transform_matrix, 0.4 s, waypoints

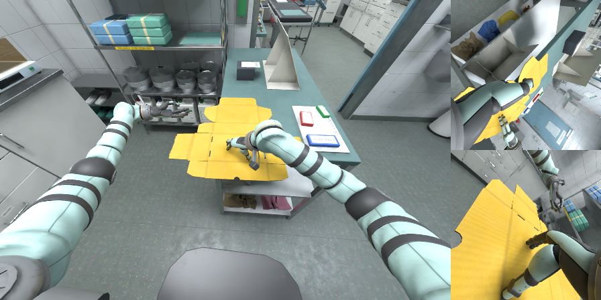R 509 4 872, 16 -7 -98, 49 87 2, 81, tips 13 -11 103, 18 89 104, 3 89 105. L 655 262 985, 19 -84 50, -28 44 85, 8, tips 47 -68 70, 18 -89 104, 3 -90 105. Base. Camera 151 10 1344, 62 8 -78, 11 -99 -2
right matrix: -0.854 0.495 0.162 0.509 0.490 0.869 -0.069 0.004 -0.175 0.021 -0.984 0.872; gripper: 0.081; thumb: 0.013 -0.011 0.103; index: 0.018 0.089 0.104; middle: 0.003 0.089 0.105
left matrix: 0.940 -0.282 0.190 0.655 0.304 0.442 -0.844 0.262 0.154 0.852 0.501 0.985; gripper: 0.008; thumb: 0.047 -0.068 0.070; index: 0.018 -0.089 0.104; middle: 0.003 -0.090 0.105
base: 0.000 0.000 0.000

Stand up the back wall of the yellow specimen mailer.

right matrix: -0.836 0.481 0.265 0.508 0.498 0.867 -0.002 0.004 -0.231 0.131 -0.964 0.865; thumb: 0.013 -0.011 0.104; index: 0.018 0.089 0.105; middle: 0.003 0.090 0.105
left matrix: 0.940 -0.283 0.189 0.654 0.303 0.441 -0.845 0.262 0.155 0.852 0.500 0.986; gripper: 0.009; thumb: 0.047 -0.068 0.071; index: 0.018 -0.088 0.105; middle: 0.004 -0.090 0.105
